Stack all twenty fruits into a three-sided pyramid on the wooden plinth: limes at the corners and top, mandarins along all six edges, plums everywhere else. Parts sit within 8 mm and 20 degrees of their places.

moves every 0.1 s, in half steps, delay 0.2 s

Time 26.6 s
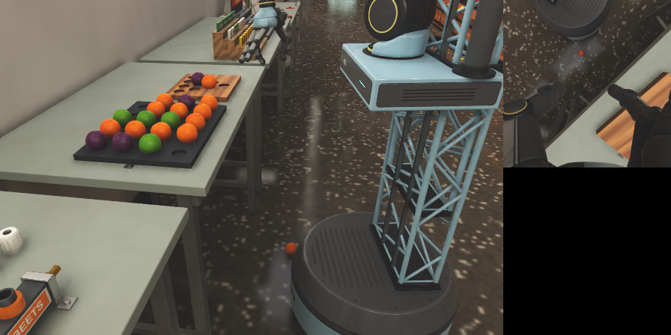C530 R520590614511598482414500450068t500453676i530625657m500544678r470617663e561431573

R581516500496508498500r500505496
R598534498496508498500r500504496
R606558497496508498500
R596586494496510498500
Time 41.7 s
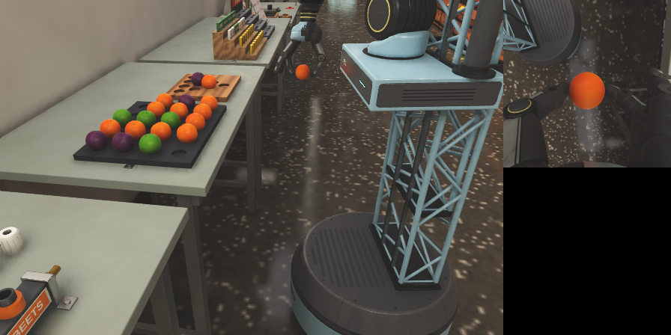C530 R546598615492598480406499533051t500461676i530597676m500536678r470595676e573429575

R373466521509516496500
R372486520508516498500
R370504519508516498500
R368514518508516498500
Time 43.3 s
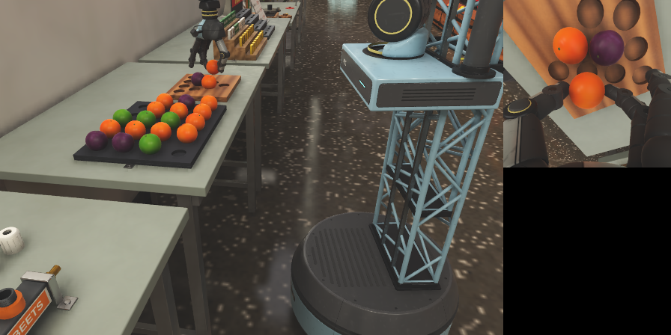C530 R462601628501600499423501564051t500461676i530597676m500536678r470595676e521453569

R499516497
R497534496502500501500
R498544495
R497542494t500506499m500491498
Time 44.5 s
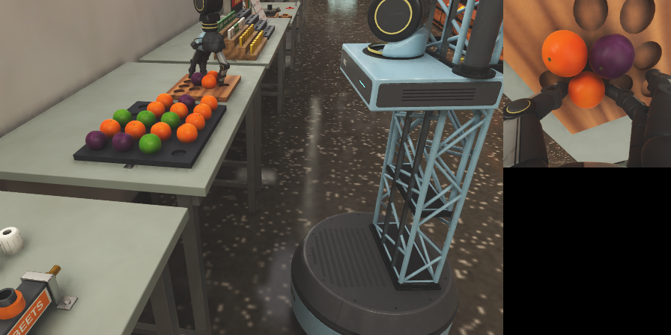C530 R462612627500600500423500564056t500459676i530597676m500538678r470595676e517458571

R500470500t500496500i500516490r500520488
R493448487t500499500i500516489r500515490
R483434468i500513490r500506495
R466436437500502500500i500510492r500506495
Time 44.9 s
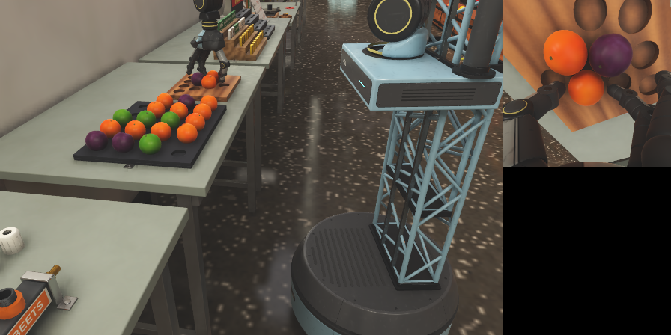C530 R462609627500600500423500564068t500453676i530610668m500544678r470613667e518456570

R451448409500504500500r500505496
R439466389498506499500
R437480380498508499500r500505496
R435490380498510499500r500505495
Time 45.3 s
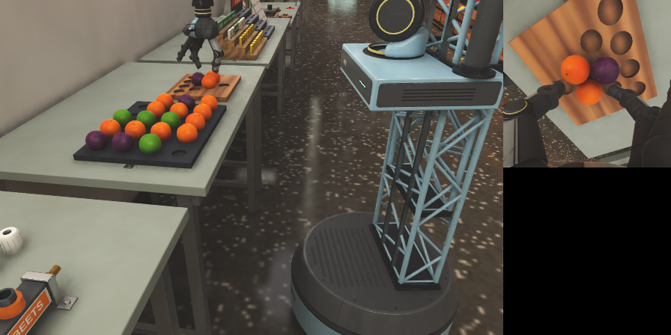C530 R454596613499600500424499566068t500453676i530624658m500544678r470618663e519448556

R437494380500510500500r500504496
R435496380500508500500r500504496
R437498380500508500500r500503497
R439502389498508499500
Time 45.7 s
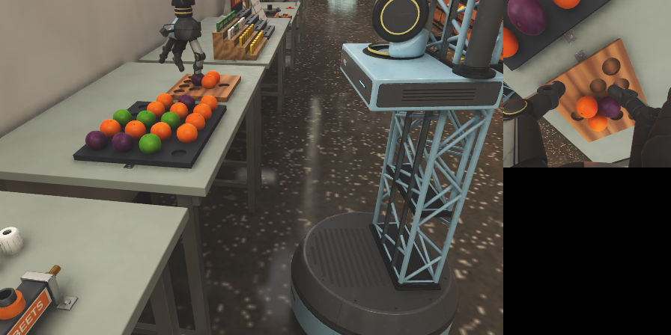C530 R440594588500600500429500571068t500453676i530624657m500544678r470620661e514448542

R446508401500508500500
R461514425499508502500r500503497
R474520450499506502500r500503497
R485518476r500503497
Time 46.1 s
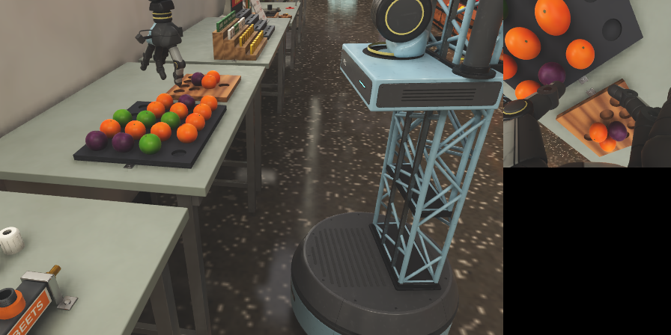C530 R428594566500600500434500575068t500453676i530624657m500544678r470619662e509450531

R493510492500502500500r500503497
Rr500503497
Rr500504496
hold
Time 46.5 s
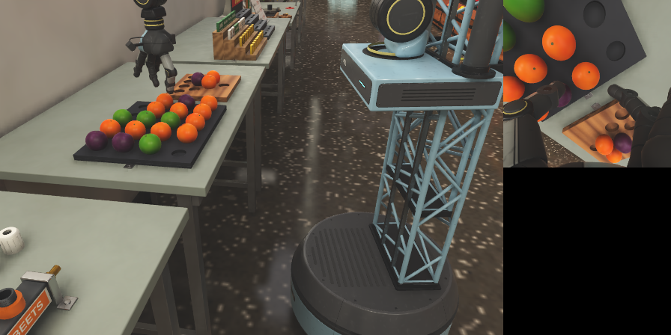C530 R426597561500600500435500576068t500453676i530624657m500544678r470617664e507452529

Rr500506495
R500504500
R502522501
R502542501t500502500m500498500r500508493
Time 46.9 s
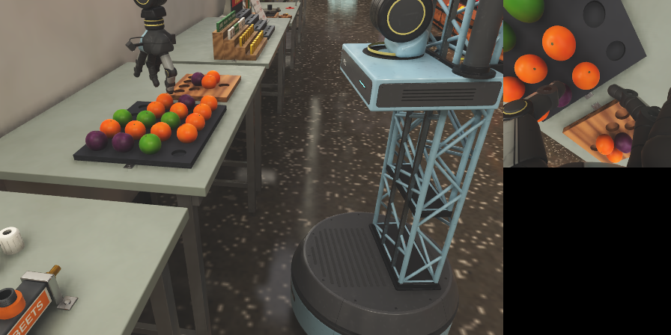C530 R426597561500600500436500576068t500453676i530624657m500544678r470617664e507452529

R503556499t500505500m500495500r500507494
R500556500t500505500
R500544500t500505500m500495500
R500528500t500505500m500495500
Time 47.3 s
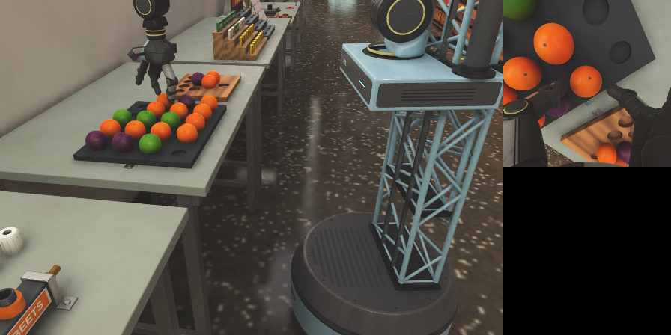C530 R426607561500600500436500576061t500456676i530624657m500541678r470623658e503457530

R501512498t500501500m500495500
R502504501m500495500
Rt500502499m500498499
Rt500505499i500498502m500494499r500498501
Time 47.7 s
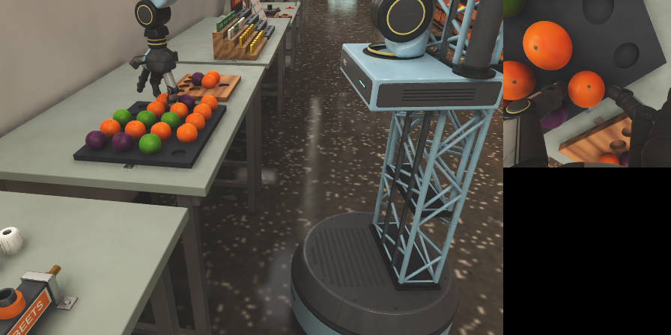C530 R426611561500600500436500576055t500458676i530624657m500536678r470625657e501459531

R500496500t500509499i500493506m500490498r500494505
R500480500t500509498m500488497r500493506
R502460505t500509498i500492506r500492506
R510438523i500492506m500488497r500492506
R520428551500498500500i500492506r500492506
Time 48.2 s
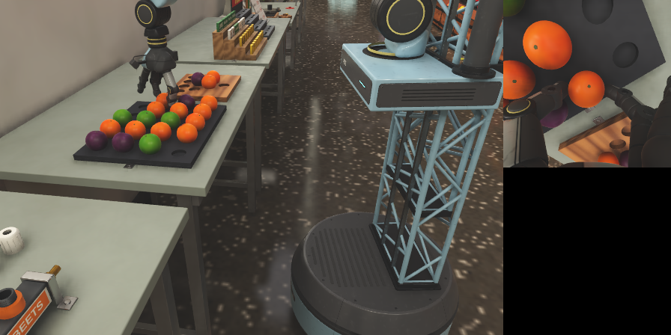C530 R426609562500600500436500576052t500460676i530618663m500535678r470619662e503457530

R536440587498496499500i500492505r500492505
R546464615498496499500t500508499i500492505r500492505
R550488628500494500500i500493504r500492505
R551500626500494500500i500492504r500492505
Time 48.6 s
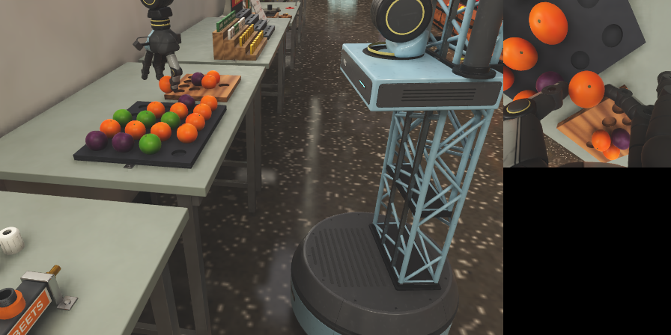C530 R430597571500600500434500576051t500461675i530610669m500535678r470610668e509451535

R548510614500494500500
R539518598500494500500i500494503r500497502
R525524568500494500500i500494503r500499500
R515524540
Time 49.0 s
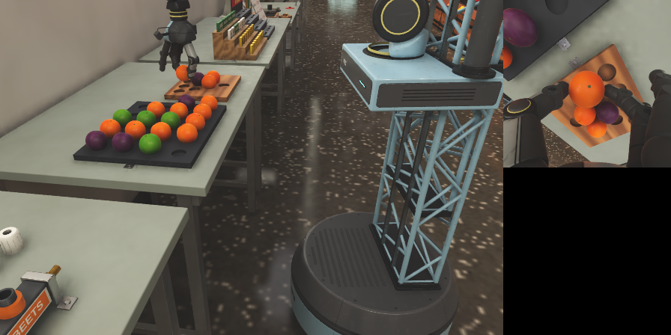C530 R441597599500600499431500572051t500461676i530600674m500535678r470600675e514452552

R508516515503498499500
Rr500498501
hold
R500498500500500500500r500497501
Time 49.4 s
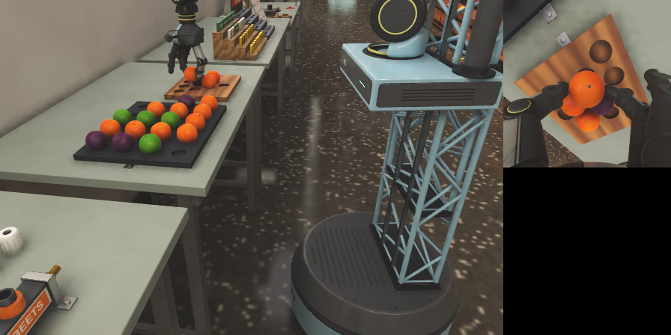C530 R444601607500600499429500571051t500461676i530595676m500535678r470599675e513454556

R500502500
R502516501
R504532502r500499500
R504542505
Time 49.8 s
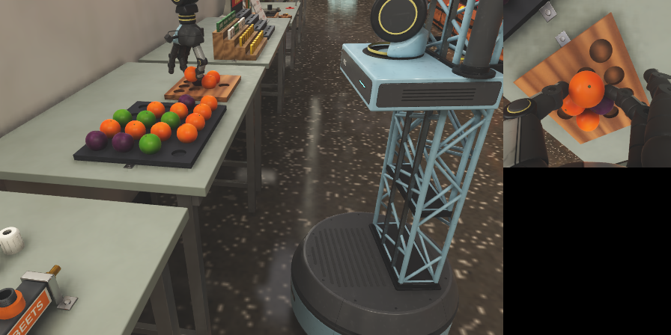C530 R444601607500600500429500570051t500461676i530595677m500535678r470596676e513454556

R504540505t500505499m500491498
R504528502t500502500m500497500
R502516501t500499500m500501500r500501500
hold
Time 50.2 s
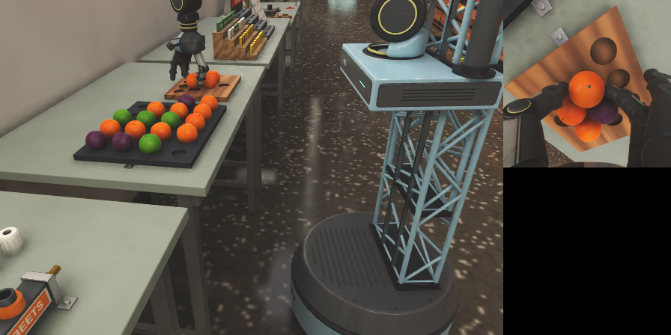C530 R445610607500600500429500570051t500461676i530595677m500535678r470595676e510458558

Rt500499500
Rt500499500m500500499
R500500500t500497500m500503500
R500498500t500493500i500511494m500508500r500511494
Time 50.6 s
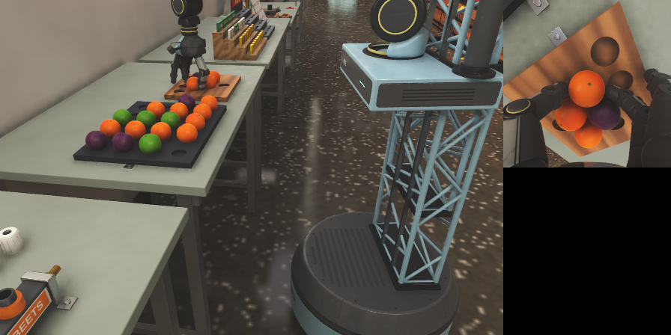C530 R445611607500600500429500570055t500459676i530595677m500537678r470596676e509459558

R500484500t500493500i500517491r500517490
R499466497t500496500i500520488m500505500r500522486
R494448477t500499500i500516489m500501500r500517488
R485440451500502500500i500513490r500512491
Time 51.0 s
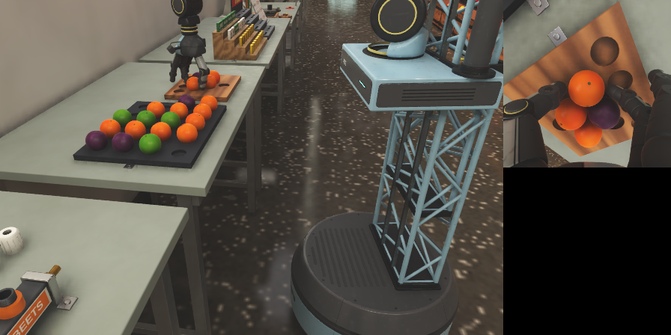C530 R445610607500600500429500570066t500454676i530604672m500543678r470605671e510458558

R474446416500504500500i500509493
R466460389500504500500i500505495r500503497
R462476376500504500500i500502498r500501499
R461484373500506500500i500501499r500501499
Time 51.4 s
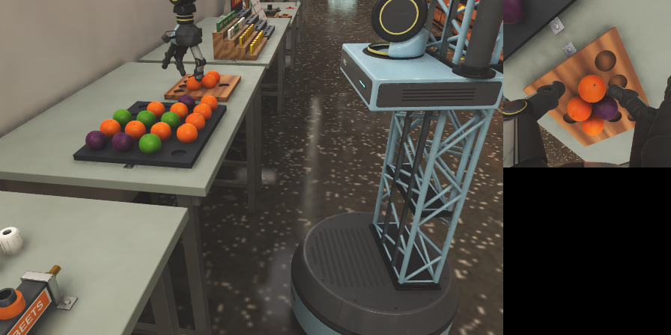C530 R442599598499600500430500571069t500453676i530622659m500545678r470623658e513451550

R461490373498508499500
R461492373498508499500i500505496
R461494373498508499500
R462494371500508500500i500502498
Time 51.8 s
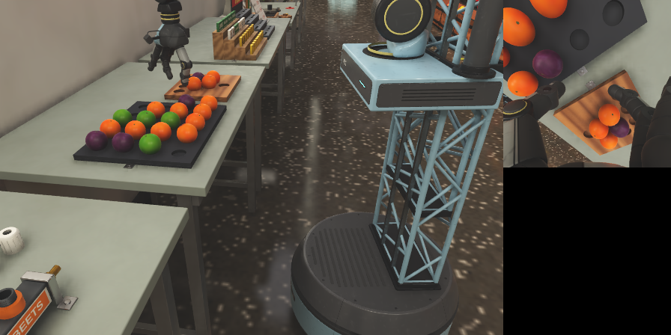C530 R434595572499600500433500575069t500453676i530622660m500544678r470624657e512448535

R462494371500508500500
R461496373500506500500
R465502386500506500500
R470510403498506499500
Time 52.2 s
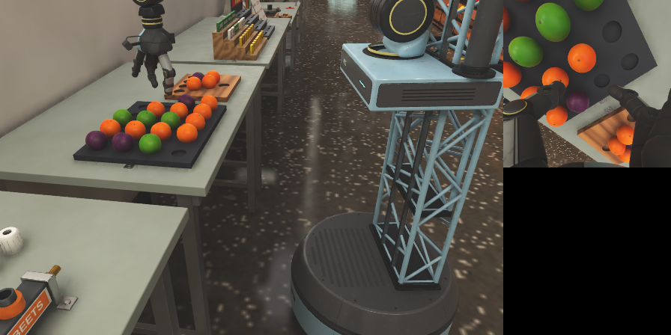C530 R426594546500600500438500578069t500453676i530625657m500544678r470624657e510449520

R478516430497506501500
R487520457
R492514480499502502500
hold
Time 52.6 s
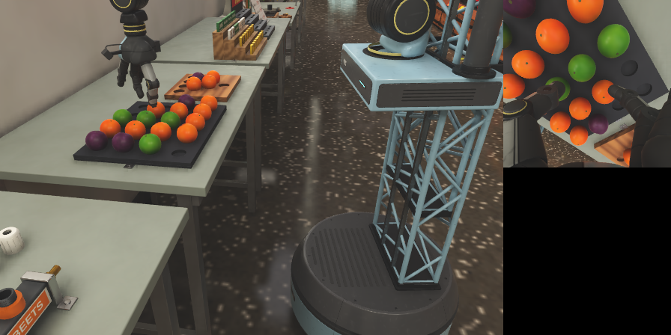C530 R420596526500600500441500581068t500453676i530625657m500544678r470624657e507452510

R500502500
R502500501500500500500
hold
R500502500
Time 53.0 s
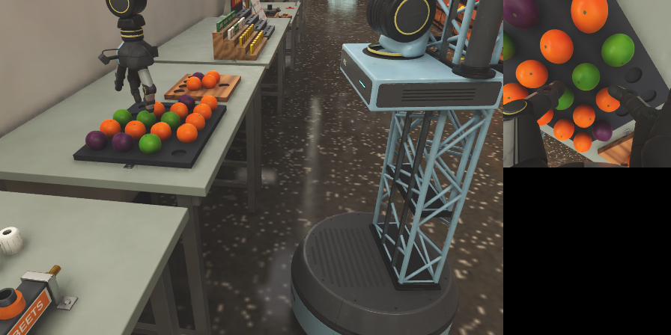C530 R419597523500600500442500582068t500453676i530625657m500544678r470624657e506453508

R502518501
R502538501t500502500m500499500
R502552501t500505500m500495500
R502556501t500505500
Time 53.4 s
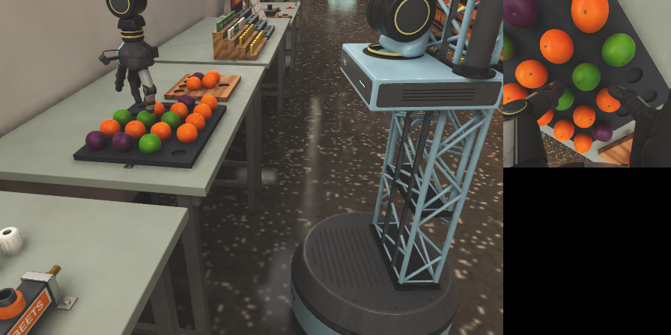C530 R419600523500600500442500582068t500453676i530625657m500544678r470624657e505455508

R502546501t500505500m500495500
R500530500t500505500m500495500
R500514500t500505500m500495500
Rt500500499m500495500
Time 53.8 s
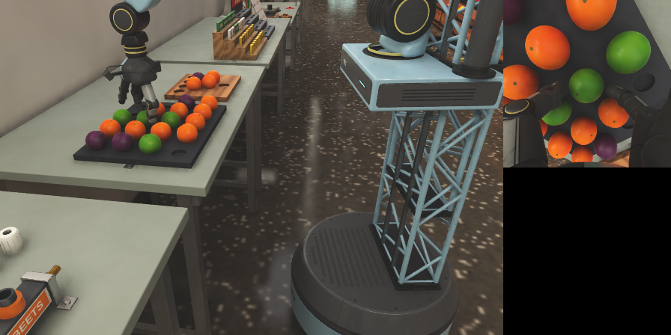C530 R419610523500600500442500582059t500457676i530625657m500539678r470624657e501460509

Rt500501500m500499500
Rt500504499i500498502m500496499r500499501
R500498500t500508499i500494505m500492498r500493506
R500484500t500510498i500493506m500489497
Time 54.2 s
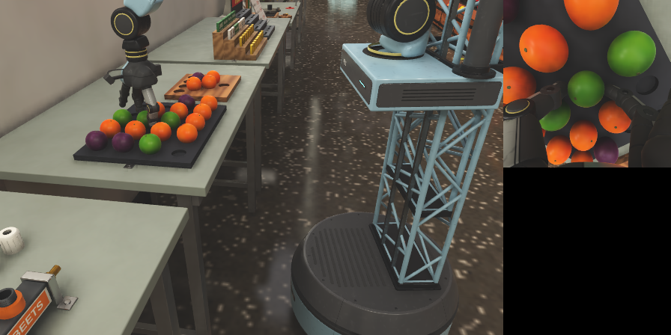C530 R419611523500600500442500582055t500458676i530625657m500536678r470624657e500460509

R500466500i500493506r500492506
R506442510i500492506m500488498r500492506
R517428527500502500500i500492506r500492506
R533430561500506500500i500492506r500492505
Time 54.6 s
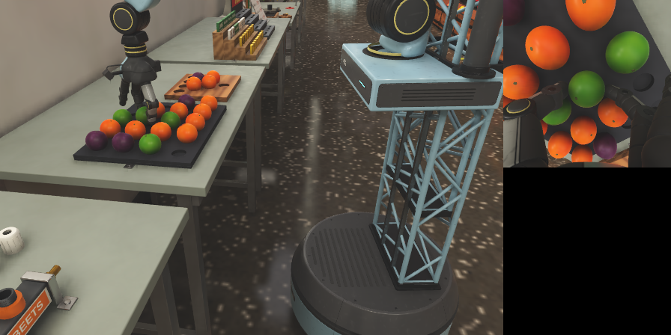C530 R420605523500600500442500582051t500461675i530616664m500535678r470615665e503457509

R551444588500512500500i500492505r500492505
R561466607499516497500r500492505
R564482613499518497500i500497502r500492505
R565496616501522498500i500495503r500492504
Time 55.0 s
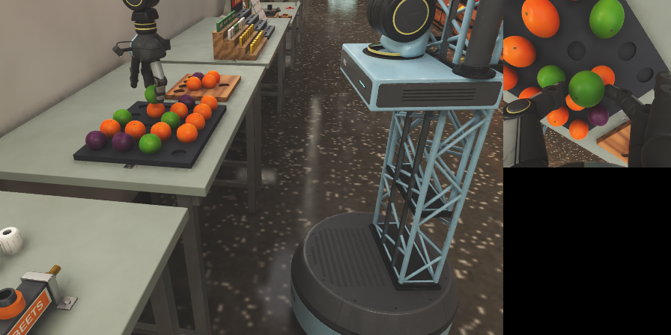C530 R429593539499600500448500586051t500461675i530606671m500535678r470605671e512447516

R566500614500524500500
R567500612500524500500t500508499i500498501
R566500614501524498500i500499500r500497501
R565500616501526498500
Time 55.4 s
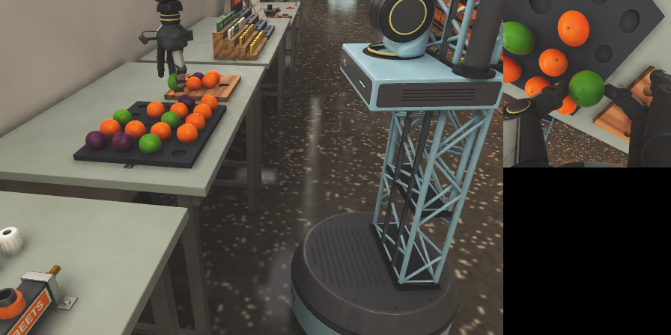C530 R443593563499600499463500593051t500461675i530602674m500535678r470597675e517443526

R566502614500526500500i500498501r500498501
R566502614500526500500i500496502
R567502612501526498500
R565504612501526498500
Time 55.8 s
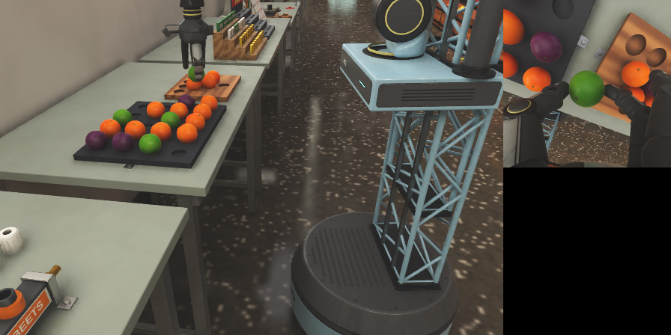C530 R456593587499600499481501598051t500461676i530600674m500535678r470595676e520441537

R564508611501524498500
R558518601500522500500i500498501m500488497
R548526584502520501500
R534530556503516499500
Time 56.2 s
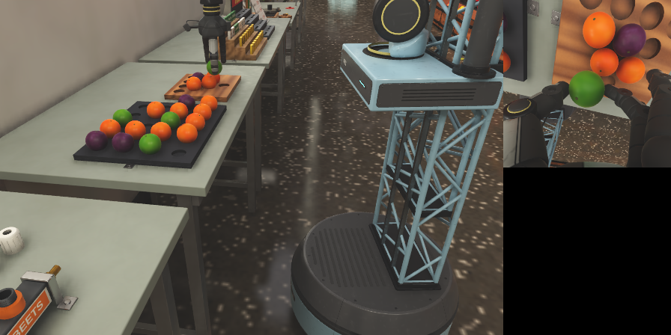C530 R469595609500600499498501600051t500461676i530598675m500535678r470595676e522443548

R519530533503514499500
R507520513
R503506504500504500500
hold
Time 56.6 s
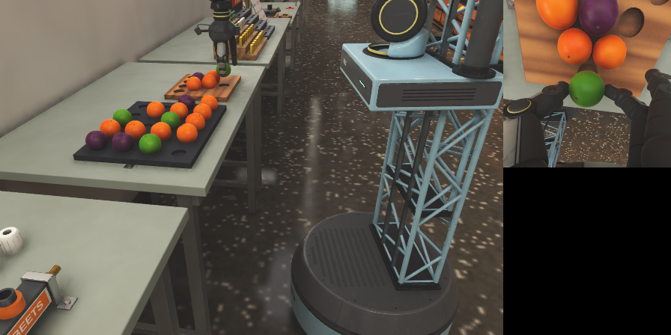C530 R474601617500600500508500600051t500461676i530596676m500535678r470595676e520447553

hold
hold
R500500500
R500508500
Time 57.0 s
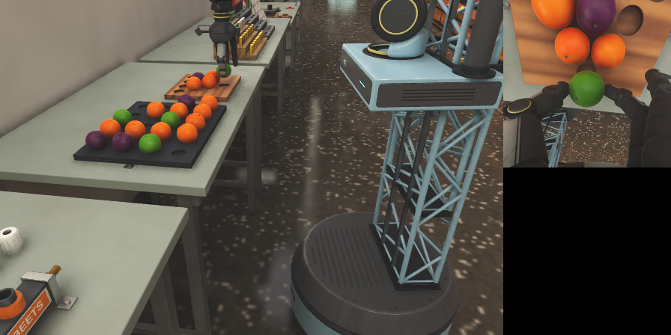C530 R474601617500600500508500600051t500461676i530596676m500535678r470595676e520447553

R498522499
R498536499
R496542498
R496536498t500504500m500494499
R498526499t500501500m500499500
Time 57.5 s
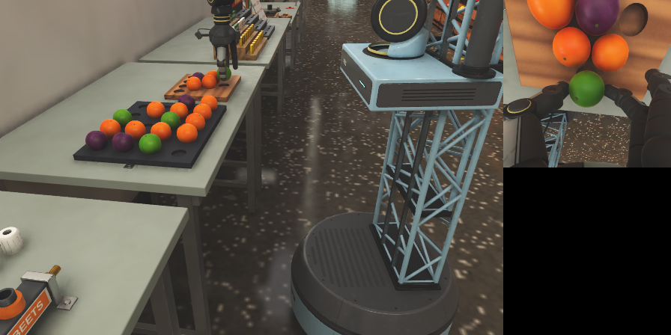C530 R474606617500600500509500600051t500461676i530596676m500535678r470595676e517450556

R499512502t500499500m500501500
hold
R500500500t500499500m500501500
Rt500499500
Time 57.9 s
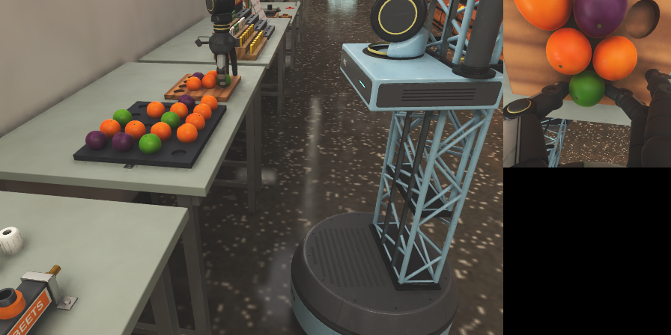C530 R474611617500600500508500600054t500459676i530596676m500537678r470595676e515452557

Rt500496500m500504500
R500496500t500492500i500514492m500508500r500515492
R500480500i500517490m500507500r500520489
R498460495t500497500i500516490m500504500r500519488
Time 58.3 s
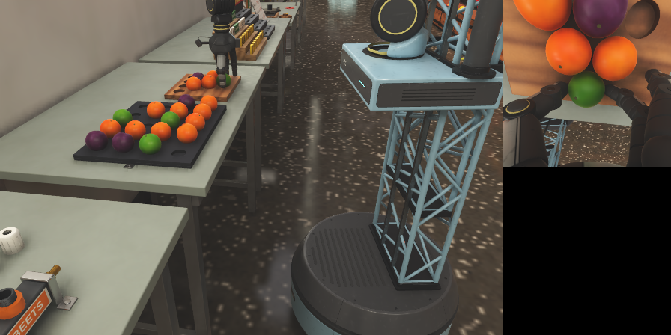C530 R473611617500600500508500600059t500457676i530597676m500539678r470595676e515452557

R487438477i500514489r500515489
R470430455t500501500i500512491r500511491
R447442425500502500500i500509493r500508494
R433460401i500505496
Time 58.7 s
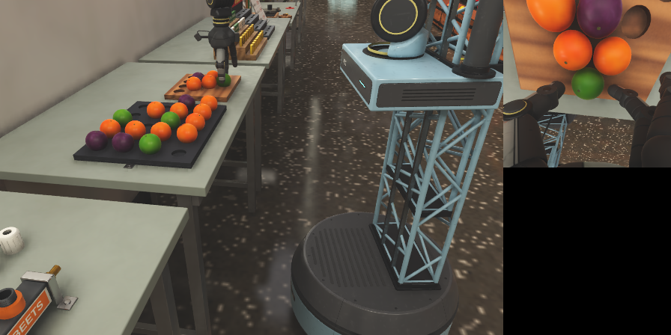C530 R473604615500600500508500600069t500452676i530615665m500544678r470616664e518448553

R424478387500502500500
R423488385500504500500
R423494385
R422496386498504499500
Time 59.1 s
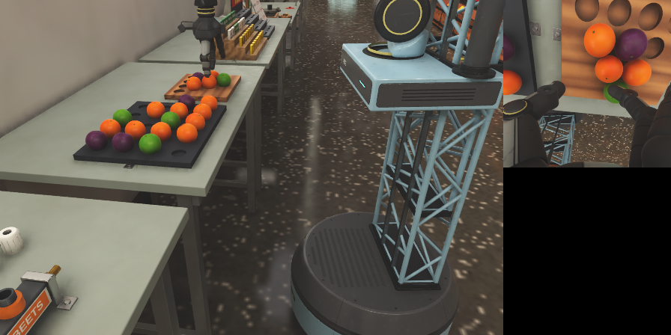C530 R460595597499600500510500600068t500453676i530624658m500544678r470624657e518444539

R422496386498504499500r500500499
R422498386500504500500
R423498385r500501499
R427502386499504502500
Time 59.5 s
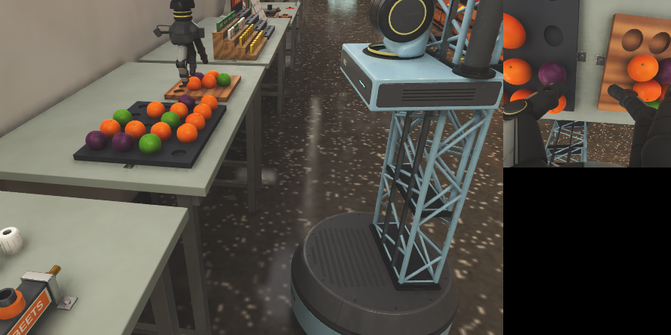C530 R444594574500600500513500599068t500453676i530624658m500544678r470624658e514446525

R432508398
R443512415
R459520440498502499500
R476520465
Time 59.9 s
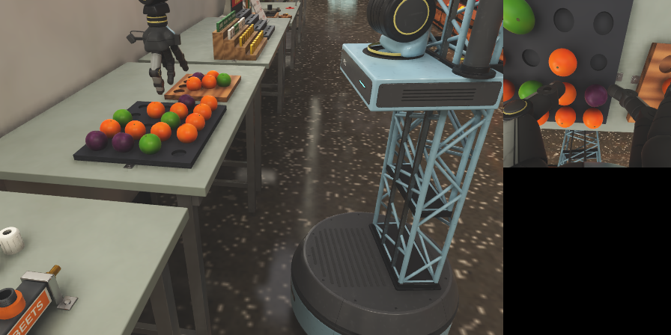C530 R427594549500600500516500599068t500453676i530624658m500544678r470625657e507452510

R490514485499502502500
R497504496
hold
hold
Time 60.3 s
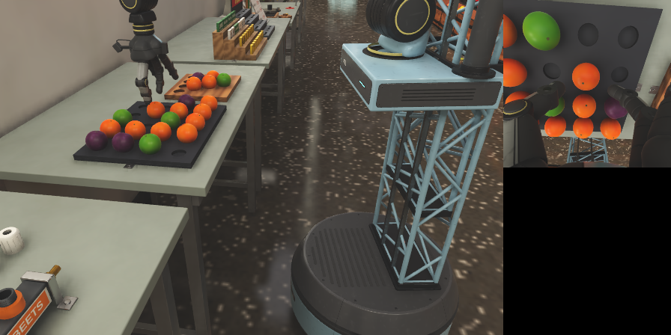C530 R422598542500600500517500599068t500453676i530624658m500544678r470625657e505455508

hold
R502502501
R502520501
R502540501t500502500m500498500
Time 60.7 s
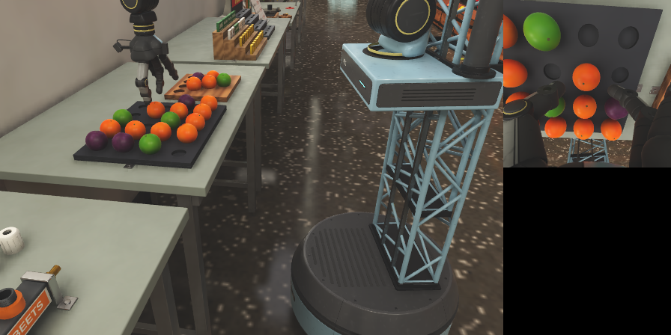C530 R423598542500600500517500599068t500453676i530624658m500544678r470625657e505455508

R503556499t500505500m500495500
R501556498t500505500m500495500
R501544498t500505500m500495500
R500528500t500505500m500495500
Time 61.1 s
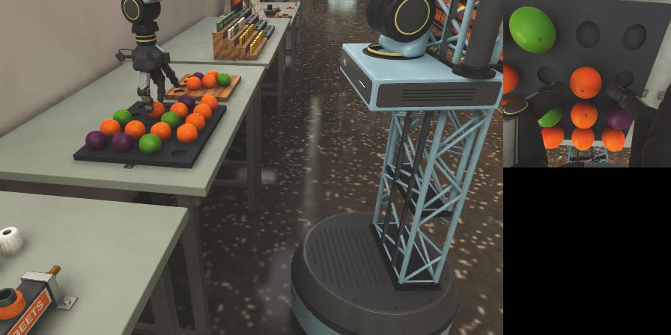C530 R423606542500600500517500599063t500455676i530624658m500542678r470625657e502458508

R499512502t500505500m500495500
Rt500500499m500495500
Rt500502499m500498499
Rt500505499i500499501m500494499r500497503
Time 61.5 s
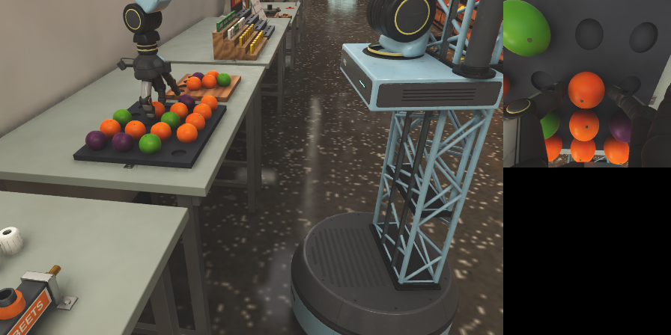C530 R423611542500600500517500599055t500458676i530624658m500536678r470625657e499462509

R500498500t500509499i500495504m500490498r500493506
R500482500t500510498i500491508m500488497r500493506
R502464505r500492506
R504442522i500492506m500488497r500492506
R506432548t500508499i500492506r500492506
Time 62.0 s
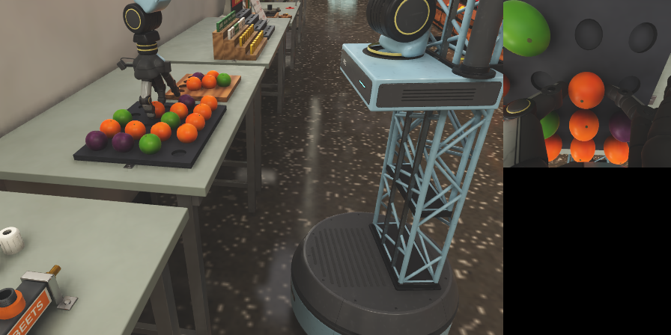C530 R423609542500600500517500599052t500460676i530618663m500535678r470619662e501460509

R511440587i500492505m500488497r500492505
R515460617i500494504r500492505
R517480634r500492505
R517492635i500495503r500492505
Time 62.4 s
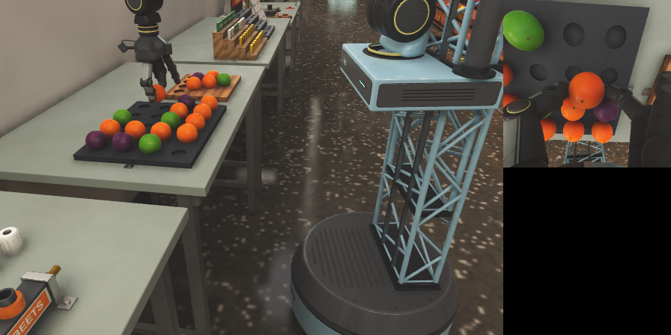C530 R424597555499600500517500599051t500461676i530608670m500535678r470608669e505454517

R517498635
R518502636
R518504636
R517506634
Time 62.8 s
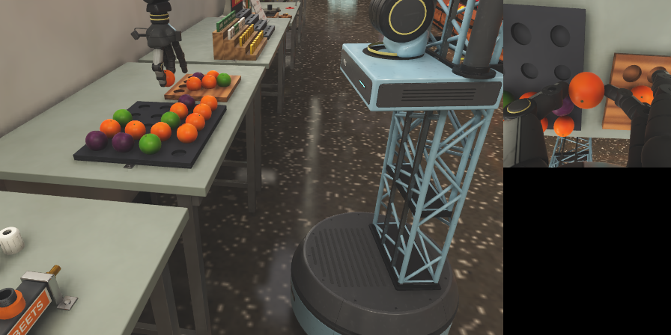C530 R428596582500600499517501599051t500461676i530603673m500535678r470600674e504457532

R513510620
R512514601
R510520571i500498501
R506522544
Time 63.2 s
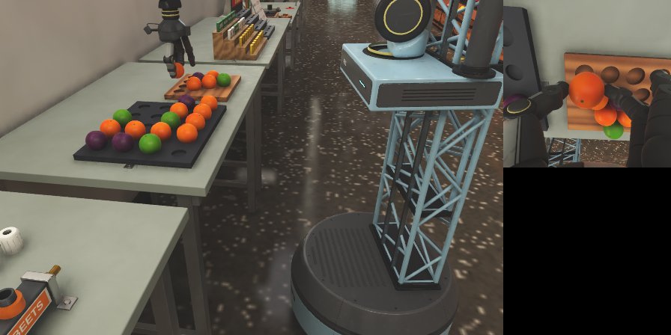C530 R431597609500600499517501599051t500461676i530603673m500535678r470600675e502463547

R501516519
hold
hold
hold
